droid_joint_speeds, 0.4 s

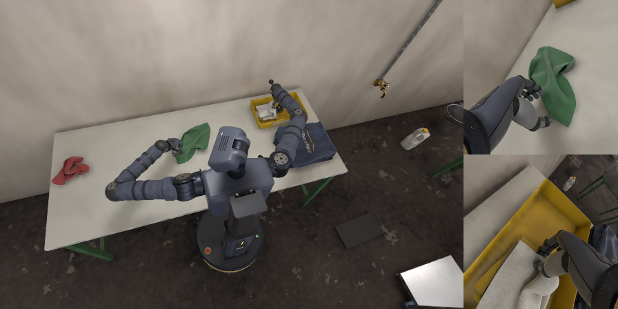R joints 88 45 -108 50 81 -76 99, 632 -487 851, 0 30 -96, 0 -96 -30, 7, tips 16 36 124, 21 58 126, 4 58 125, -13 53 122, -28 54 110. L joints 49 74 -63 127 62 -52 20, 441 238 874, -2 1 -100, -82 58 2, 49, tips 15 -15 124, 21 -79 125, 4 -79 125, -13 -79 122, -28 -81 109. Torso joints 662. Base. Camera -368 184 2170, 47 -18 -87, -28 -96 5

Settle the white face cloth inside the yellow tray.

[0.02, -0.01, -0.04, 0.03, -0.08, -0.02, 0.04, 0.97, -0.005, -0.042, 0.013, 0.001, 0.027, 0.008, -0.001, 0.016, 0.006, 0.000, 0.018, -0.001, 0.000, 0.016, 0.000, 0.00, 0.00, 0.00, 0.00, 0.00, 0.00, 0.00, 0.49, 0.000, 0.000, 0.000, 0.000, 0.000, 0.000, 0.000, 0.000, 0.000, 0.000, 0.000, 0.000, 0.000, 0.000, 0.000, 0.000, 0.000, 0.000, 0.000]
